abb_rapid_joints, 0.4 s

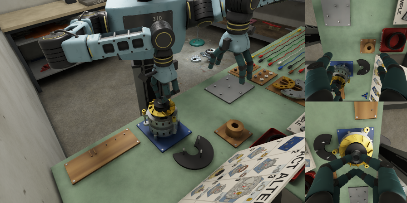R joints 97 16 -87 105 -83 93 62, 376 18 168, 0 0 -100, -89 -45 0, 16, tips 18 -16 129, 19 17 130, -19 4 125, -19 -5 126. L joints 131 64 -111 122 -67 95 85, 379 238 240, 0 0 -100, 87 49 0, 109, tips 19 63 132, 19 -62 132, -19 -63 131, -19 62 131. Torso joints 700. Base. Camera 917 -51 611, -76 3 -65, 11 99 -9
T_ROB_R: MoveAbsJ [96.5,16.1,-87.1,104.7,-82.9,93.0,62.1], vmax, fine, tool0;
T_ROB_R: g_MoveTo 16.4;
T_ROB_R: Set_thumb [18.0,-16.0,129.0];
T_ROB_R: Set_index [18.6,16.6,130.1];
T_ROB_R: Set_middle [-18.6,4.2,125.2];
T_ROB_R: Set_ring [-18.6,-4.7,125.7];
T_ROB_L: MoveAbsJ [131.3,64.2,-111.3,122.3,-67.0,95.0,85.0], vmax, fine, tool0;
T_ROB_L: g_MoveTo 109.1;
T_ROB_L: Set_thumb [18.6,62.8,131.6];
T_ROB_L: Set_index [18.6,-62.4,131.6];
T_ROB_L: Set_middle [-18.6,-62.6,131.4];
T_ROB_L: Set_ring [-18.6,62.3,131.4];
Set_torso [700.4];
Set_base [0.0,0.0,0.0];

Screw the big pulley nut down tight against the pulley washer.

T_ROB_R: MoveAbsJ [99.6,16.0,-90.5,101.0,-80.6,90.4,122.2], vmax, fine, tool0;
T_ROB_R: g_MoveTo 1.8;
T_ROB_R: Set_thumb [18.3,18.8,106.1];
T_ROB_R: Set_index [18.6,-33.4,85.1];
T_ROB_R: Set_middle [-18.6,-31.4,92.1];
T_ROB_R: Set_ring [-18.6,31.4,91.6];
T_ROB_L: MoveAbsJ [131.3,64.2,-111.3,122.4,-67.0,95.0,85.0], vmax, fine, tool0;
T_ROB_L: g_MoveTo 108.5;
T_ROB_L: Set_index [18.6,-62.7,131.7];
T_ROB_L: Set_middle [-18.6,-63.2,131.4];
T_ROB_L: Set_ring [-18.6,62.9,131.5];
Set_base [0.1,-0.1,0.0];
